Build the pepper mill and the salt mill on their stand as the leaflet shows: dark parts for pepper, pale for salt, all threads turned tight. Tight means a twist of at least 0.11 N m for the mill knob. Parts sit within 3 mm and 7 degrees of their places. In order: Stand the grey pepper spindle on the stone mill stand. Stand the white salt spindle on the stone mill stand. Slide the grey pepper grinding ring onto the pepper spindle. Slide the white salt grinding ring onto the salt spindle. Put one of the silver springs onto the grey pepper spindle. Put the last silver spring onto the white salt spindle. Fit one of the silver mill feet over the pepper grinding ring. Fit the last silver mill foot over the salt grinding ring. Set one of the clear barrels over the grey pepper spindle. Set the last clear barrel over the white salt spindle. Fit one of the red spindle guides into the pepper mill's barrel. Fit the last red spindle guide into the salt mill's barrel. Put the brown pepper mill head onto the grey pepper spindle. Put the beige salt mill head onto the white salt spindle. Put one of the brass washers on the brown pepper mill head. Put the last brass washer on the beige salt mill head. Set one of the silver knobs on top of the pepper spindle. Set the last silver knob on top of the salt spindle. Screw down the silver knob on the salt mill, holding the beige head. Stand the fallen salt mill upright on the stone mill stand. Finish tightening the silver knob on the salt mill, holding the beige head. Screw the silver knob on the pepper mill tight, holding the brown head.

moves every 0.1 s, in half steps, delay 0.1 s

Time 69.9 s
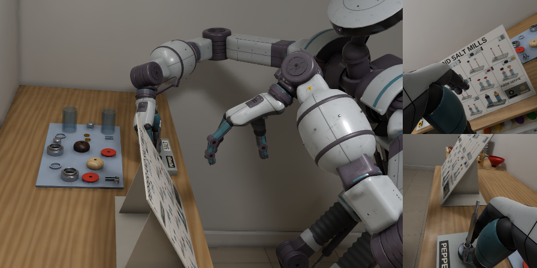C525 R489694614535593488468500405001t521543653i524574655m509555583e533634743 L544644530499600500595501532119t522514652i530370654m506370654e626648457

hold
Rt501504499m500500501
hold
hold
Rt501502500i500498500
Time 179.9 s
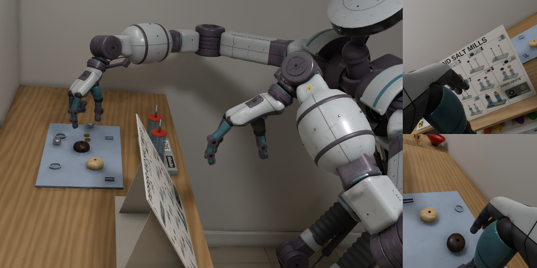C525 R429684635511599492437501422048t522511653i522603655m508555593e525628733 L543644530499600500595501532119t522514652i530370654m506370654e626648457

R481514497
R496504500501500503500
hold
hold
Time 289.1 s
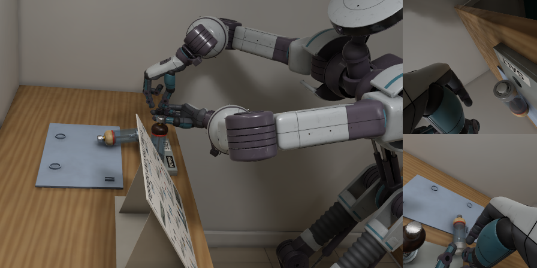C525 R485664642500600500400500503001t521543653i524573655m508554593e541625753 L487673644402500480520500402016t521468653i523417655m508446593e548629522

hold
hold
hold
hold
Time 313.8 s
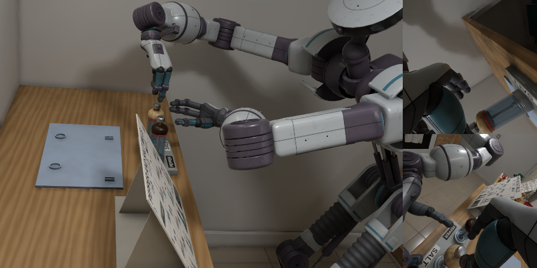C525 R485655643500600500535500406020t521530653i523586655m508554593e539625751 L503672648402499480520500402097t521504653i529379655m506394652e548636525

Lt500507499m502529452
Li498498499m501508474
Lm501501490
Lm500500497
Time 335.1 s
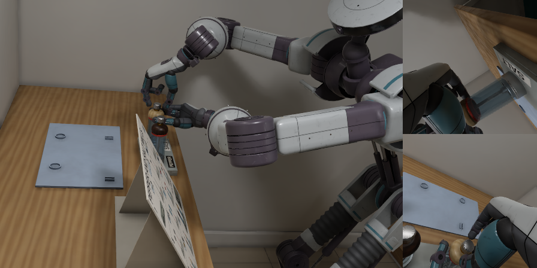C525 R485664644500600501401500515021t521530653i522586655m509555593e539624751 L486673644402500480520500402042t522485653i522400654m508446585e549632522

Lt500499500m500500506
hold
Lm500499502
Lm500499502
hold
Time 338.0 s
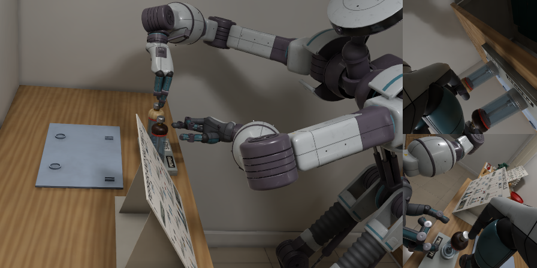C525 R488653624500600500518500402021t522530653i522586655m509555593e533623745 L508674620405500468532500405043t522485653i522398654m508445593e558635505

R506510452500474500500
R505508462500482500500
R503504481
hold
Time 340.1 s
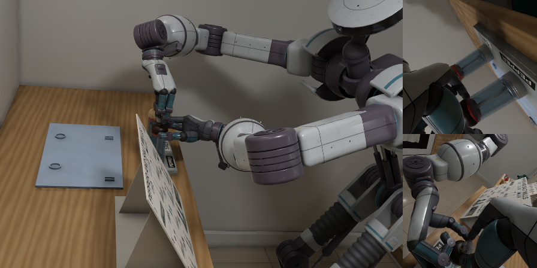C525 R491662614500600500537500407019t521531653i523585655m509555593e526628735 L491673616405500468532500405043t522485653i522398654m508445593e560630502

Lt500491500i500509500
Lt500489500i501510500
Lt500490500i501511500
Lt500499500i500504500
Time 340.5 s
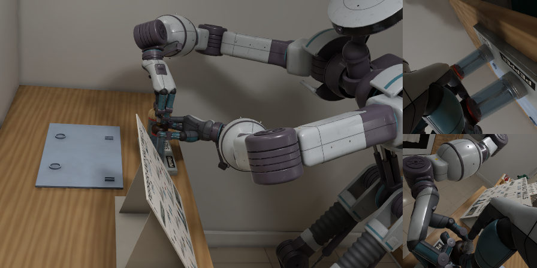C525 R490662614500600500537500407019t521531653i523585655m509555593e526628735 L491673616405500468532500405031t522477653i522407655m508445593e560630502

Lt501490499i501512498m500500498
Lt502477495i503524494m500501496
Lt503469492i505530491
Lm500500496
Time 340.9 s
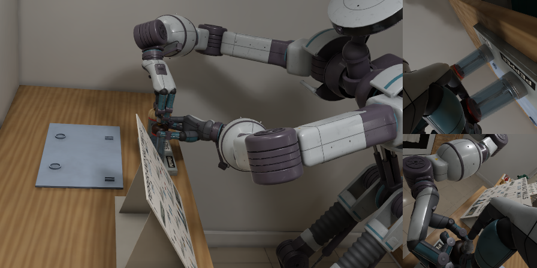C525 R490662614500600500537500407019t521531653i523585655m509555593e526628735 L491673616405500468532500405028t522476653i522410654m508445591e560630502

Lt503467491i505531491m500500496
Lm500500496
Lm500500496
Lm500500496
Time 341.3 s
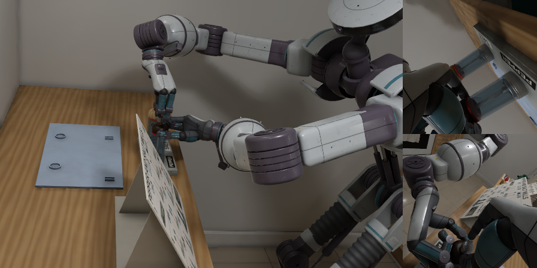C525 R491662614500600500537500407019t521531653i523585655m509555593e526628735 L491673616405500468532500405026t522475653i522411654m508446586e560630502

R498500504
R496500507 Lm500500496
R496500512
R496500512
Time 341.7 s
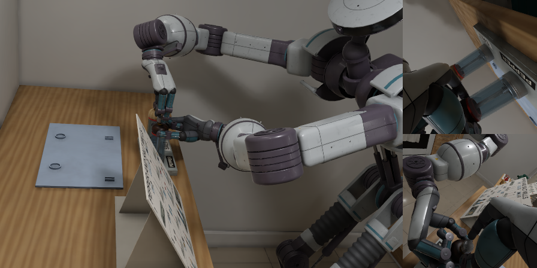C525 R490662615500600500537500407019t521531653i523585655m509555593e526628735 L491673616405500468532500405026t522475653i522411654m509446581e560630502

R496500512 Lm500498499
R493500510
R490500506i500498500
R487500504
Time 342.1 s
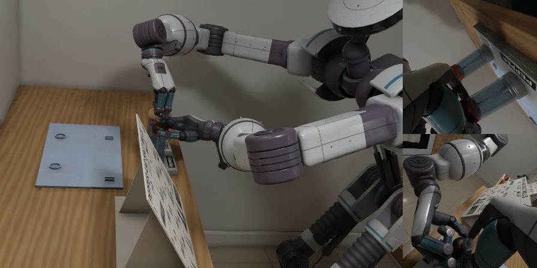C525 R490662617500600500537500407020t521531653i522588655m509555593e527629737 L491673616405500469531500405027t521474653i522410654m508444579e560630502

R486500502i501495500
R486500502i501494499
R487500503i501493499
R488500505i501493499
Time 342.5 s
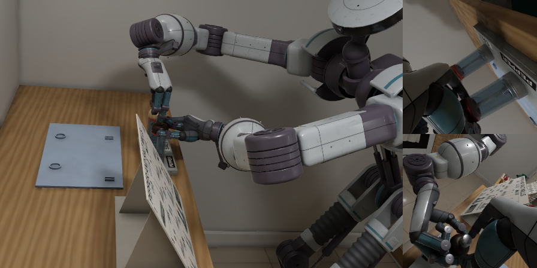C525 R487662617500600500537500407020t521531653i522589655m509555593e527629736 L491673616405500469531500405027t521474653i522410654m508444579e560630502

R491500509i501493499e501492503
R493500510
R492500512i500494499
R492500512
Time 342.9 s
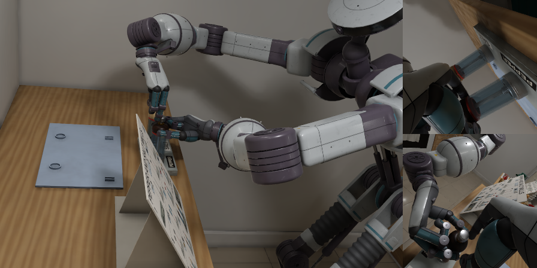C525 R485662618500600500537500407019t521531653i523586655m509555593e527628736 L491673616405500469531500405027t521474653i522410654m508444579e559630502

R494500513
R498500513
R501502512
R503500513
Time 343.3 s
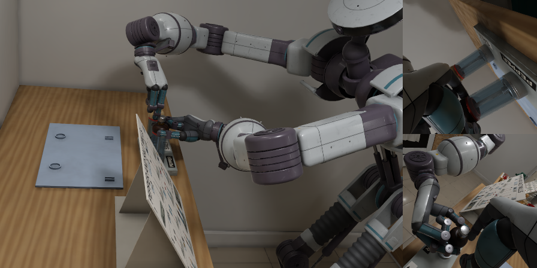C525 R484662621500600500537500407017t521531653i523583655m509555593e527628737 L491673616405500469531500405027t521474653i522410654m508444579e560630502

R504502511i500499500
R505502512i500501500
R506502510
R509502509i499503500
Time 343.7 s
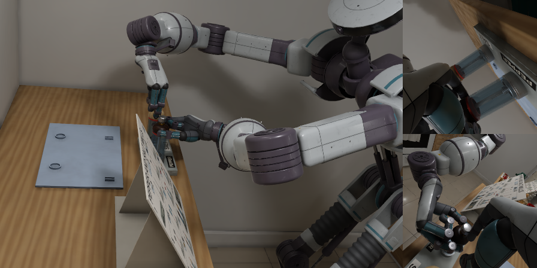C525 R484662623500600500537500407017t521531653i523581654m509555593e529628739 L491673616405500469531500405027t521474653i522410654m508444579e560630502

R511502505
R513500506i499504500
R513500506i499505501
R512502504i499506501
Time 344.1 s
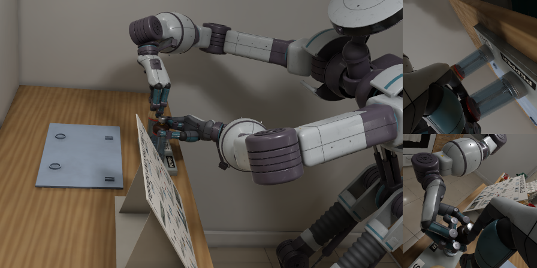C525 R486662624500600500536500407017t521531653i523581654m509555593e530628741 L491673616405500469531500405027t521474653i522410654m508444579e560630501

R512502499i499506501
R513502496
R514502494i499507501
R513502493
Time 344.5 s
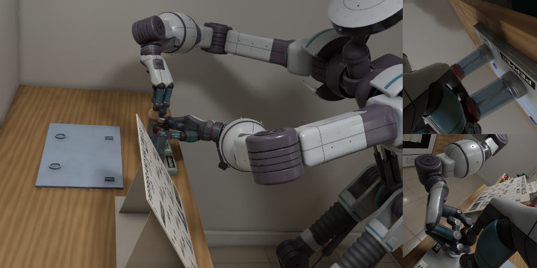C525 R488662625500600500537500407017t521531653i523582654m509555593e531628742 L491673615405500468532500405027t522475653i522411654m508444579e560630501

R512502495i499508501
R511502492
R508502488i498509502
R505502485
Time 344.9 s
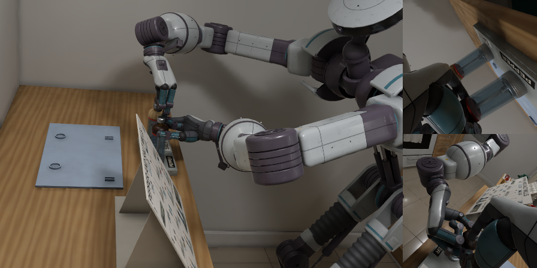C525 R491662625500600500537500407018t521531653i523583654m509555593e532628742 L491673615405500468532500405027t522475653i522411654m508444579e560630501

R503502486i498508501
R503502486
R502500487e496494496
R498500486
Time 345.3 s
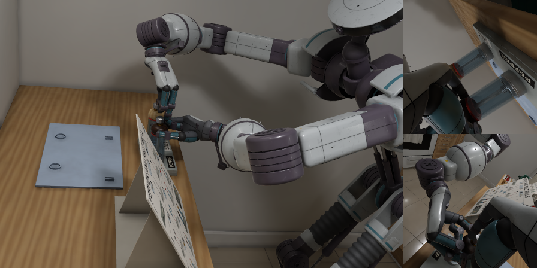C525 R492663622500600500537500407020t521531653i523587655m509555593e531628741 L490673615405500468532500405027t522475653i522411654m508444579e560630501

R494498486i499502500
R492500485i499500500
R491500487i499498500
R492500489i499497499
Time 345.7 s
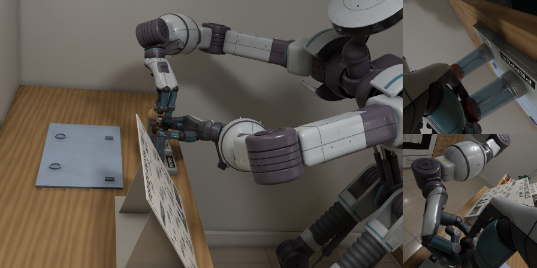C525 R492663620500600500537500407022t521531653i522591656m509555593e529628739 L491673615405500468532500405027t522475653i522411654m508444579e560630501

R491500491i500495499
R490500493i500494499
R487500494i500494499
R486500497i500493499
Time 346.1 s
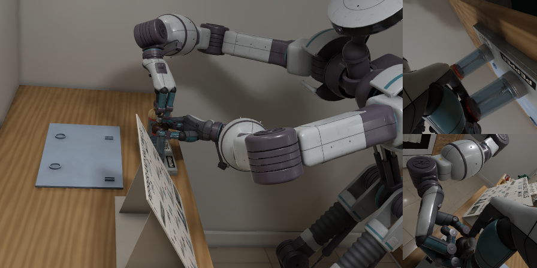C525 R490663618500600500537500407021t521531653i522590655m509555593e528628737 L491673616405500468532500405027t521474653i522410654m508444579e560630502

R486500497i500493499
R485500499i500492499
R487500500 Lt505468491
R488500505i500492499
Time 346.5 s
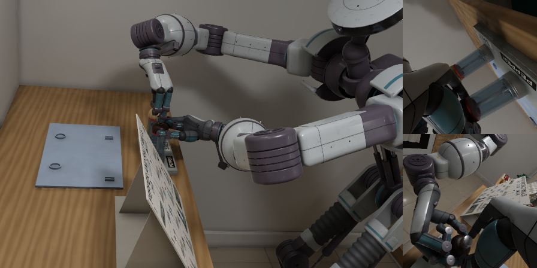C525 R488663617500600500537500407020t521531653i522588655m509555593e527628736 L491673616405500469531500405027t521474653i522410654m508444579e560630502

R489500508
R488500510i500493499
R488500510i500493499
R491500509
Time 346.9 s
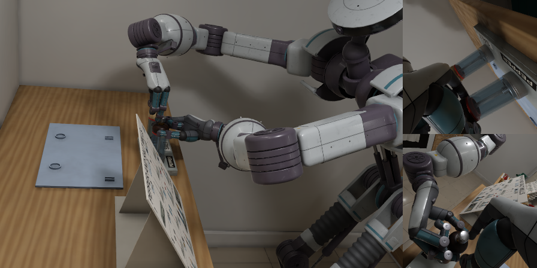C525 R485663618500600500537500407019t521531653i522585655m509555593e527629736 L491673616405500469531500405027t521474653i522410654m508444579e559630502

R495500511i500495499
R496500512
R497500514i500497499
R499500515i500499499
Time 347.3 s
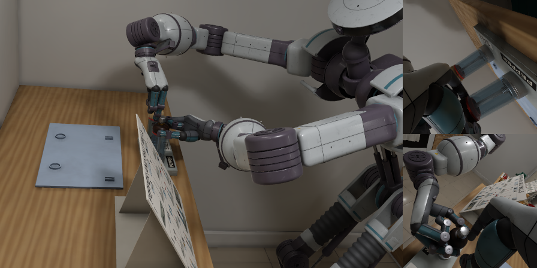C525 R484663620500600500537500407017t521531653i523582655m509555593e527629736 L491673616405500469531500405027t521474653i522410654m508444579e560630502

R500500513
R501500512i499501500
R504500509
R507500508i499503501
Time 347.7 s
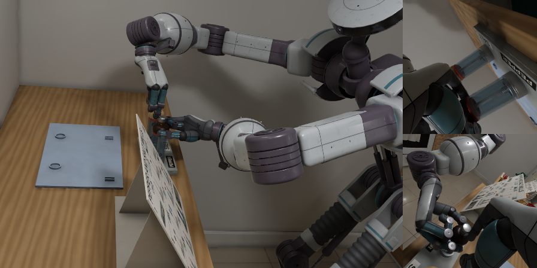C525 R484663622500600500537500407017t521531653i523581654m509555593e528629738 L491673616405500469531500405027t522474653i522410654m508444579e560630502

R509502509e506490510
R511502510i499504501e509492513
R511502510
R512502504i499504500
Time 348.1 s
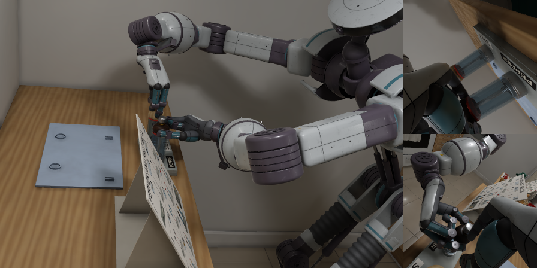C525 R485662624500600500537500407017t521531653i523582654m509555593e530627740 L491673616405500469531500405027t522474653i522411654m508444579e560630501

R512502499i499504500
R514502498i499505500
R514502498i498507501
R514502498
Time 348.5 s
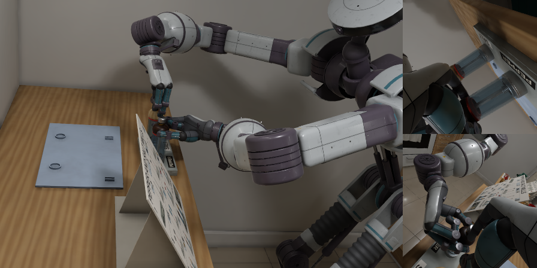C525 R487662625500600500536500407017t521531653i523581654m509555593e531628742 L491673615405500468532500405027t522474653i522411654m508444579e560630501

R513502497i498508501
R510502494i498508501
R508502488i498508501
R509502487i498509501
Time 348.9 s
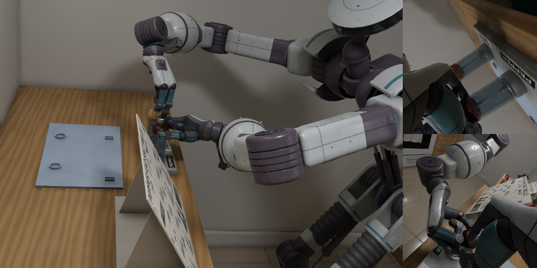C525 R490662625500600500537500407017t521531653i523583654m509555593e532628743 L491673615405500468532500405027t523475653i522411654m508444579e560630501

R509502487
R506502487i498510501
R502502487i498509501
R498502486i498507501
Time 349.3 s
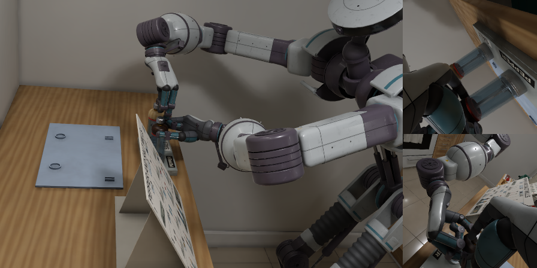C525 R492663623500600500537500407019t521531653i522586655m509555593e531628742 L491672615405500468532500405027t523475653i522411654m508444579e560630501

R495502484i498504501
R494500486i499502501
R494500486i499499500
R495500488i500496499
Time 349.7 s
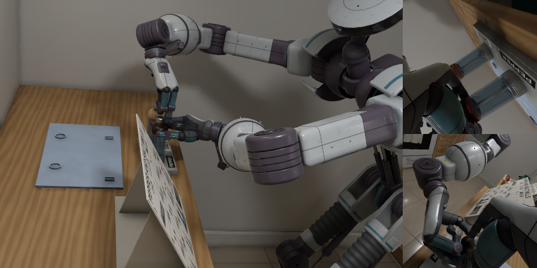C525 R492663620501600500537500407022t521531653i521593656m509555593e530628740 L491673615405500468532500405027t523475653i522411654m508444579e560630501

R492500489i500495499
R488498492i500494499
R487498494i500494499
R487498494i500493499
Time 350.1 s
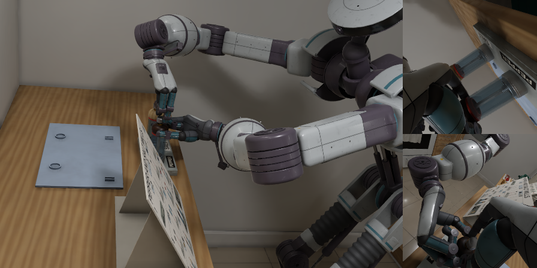C525 R491663618500600500537500407022t521531653i522591656m509555593e528629738 L491673616405500468532500405027t522475653i522411654m508444579e560630502

R487500494i500492499
R486498497i501491499
R486498502i501491499
R487498504
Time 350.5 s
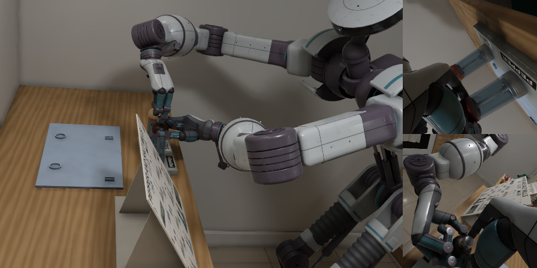C525 R489663617500600500537500407021t521531653i522589655m509555593e527629736 L491673616405500469531500405027t522474653i522411654m508444579e560630502

R486500506i501491498
R486500506e501494503
R487500507
R491500509i500493499
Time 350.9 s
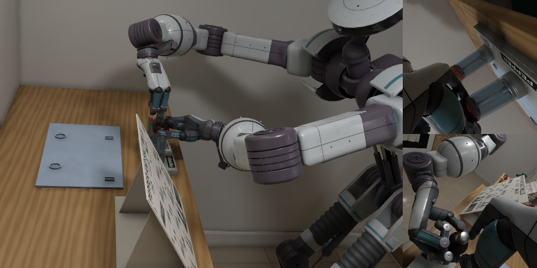C525 R486663617500600500537500407019t521531653i522585655m509555593e527629736 L491673616405500469531500405027t521474653i522410654m508444579e559630502

R495500511
R495500513i500496499
R495502513
R495502513i500499499
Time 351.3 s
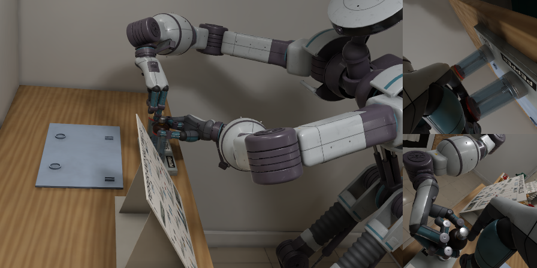C525 R484663619500600500537500407017t521531653i523582654m509555593e527628736 L491673616405500469531500405027t522474653i522410654m508444579e560630502

R496502512i499500500
R501500512i499502501
R505502512
R507502513i499503501
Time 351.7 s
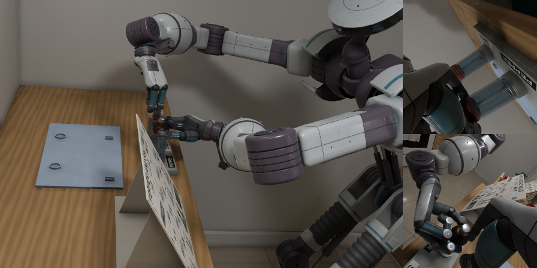C525 R484663622500600500537500407017t521531653i523581654m509555593e528628738 L491673616405500469531500405027t522474653i522411654m508444579e560630502

R505502512
R506502510i499503500
R509502509i499503500
R511502505
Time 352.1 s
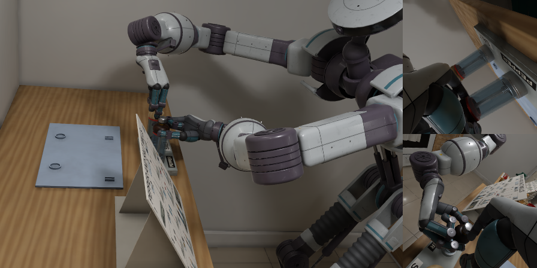C525 R485663624500600500536500407017t521531653i523583655m509555593e529628740 L491673616405500469531500405027t522474653i522411654m508444579e560630502

R513502502i499504500
R513502500
R513502500i499506501
R513502500i498507501
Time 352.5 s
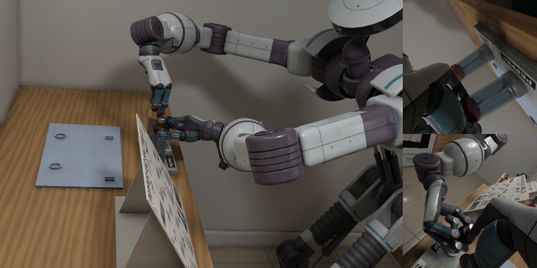C525 R487663625500600500536500407017t521531653i523582654m509555593e531628741 L491673616405500468532500405027t522474653i522411654m508444579e560630501

R513502497i498508501
R513502493i498508501
R512502490
R510502489i498509501
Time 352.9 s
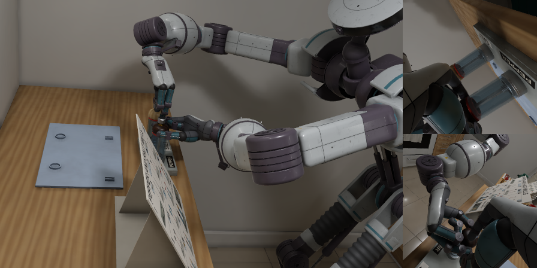C525 R489663625500600500537500407017t521531653i523582654m509555593e531628742 L491673615405500468532500405027t523475653i522411654m508444579e560630501

R510502489
R508502488i498510501
R505502487e496492496
R500500487i498509501e492494489
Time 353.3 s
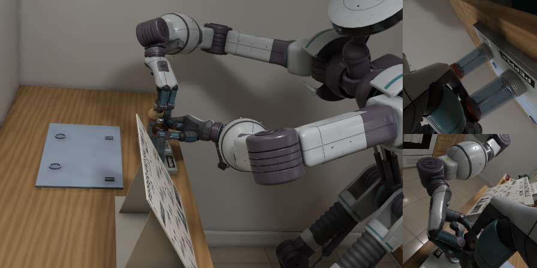C525 R492663623500600500537500407018t521531653i523584654m509555593e531629742 L491672615405500468532500405027t523475653i522411654m508444579e560630501

R498500486i498507501e492498489
R496502485e492502489 Lt502467491i505530492
R496500485i499502501
R494498486i499499500
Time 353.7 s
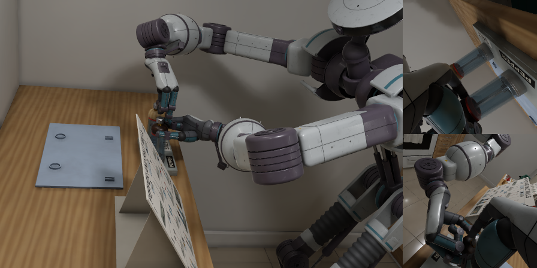C525 R492663621501600501537500407022t521531653i522591655m509555593e530628741 L490673615405500468532500405027t523475653i522411654m508444579e560630501

R492500489i500496500
R491500491i500494499
R491500491i500493499 Li505532491
R491500491i500493499
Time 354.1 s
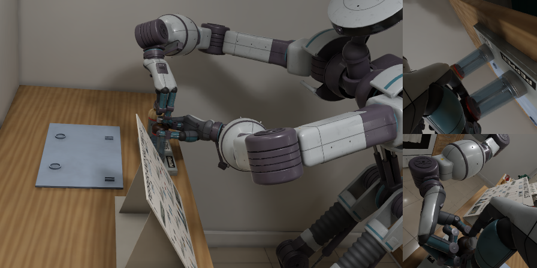C525 R491663619500600500537500407022t521531653i521592656m509555593e529628739 L491673616405500468532500405026t522473653i523410655m508444579e560630502

R491500491i500493499
R494500490i500493499
R496500489i500493499
R497500487i500494499
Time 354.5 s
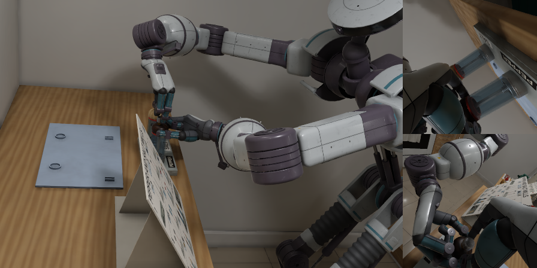C525 R490663617500600500537500407020t521531653i522587655m509555593e527628737 L491673616405500468532500405026t522473653i523410655m508444579e560630502

R499500488
R499500493
Ri499500500
Ri500502500
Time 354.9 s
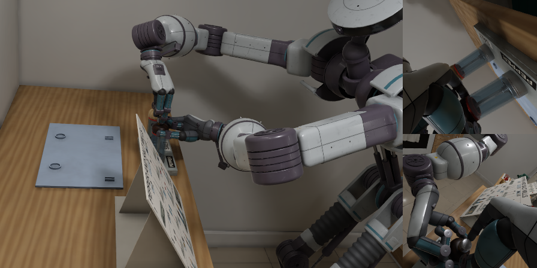C525 R489663615500600500537500407017t521531653i523582655m509555593e526629735 L491673616405500468532500405026t522473653i523410655m508444579e560630502

Ri500503500
hold
R501502503
R501502507
R501502512
